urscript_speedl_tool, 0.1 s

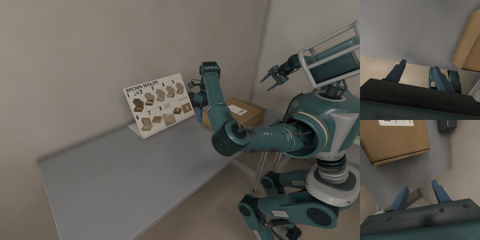R 534 409 1089, -39 80 46, -52 -61 60, 58. L 109 404 692, 0 100 -1, 78 0 62, 69. Base. Camera 624, -1 52 86, 100 2 0

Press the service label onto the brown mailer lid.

halt
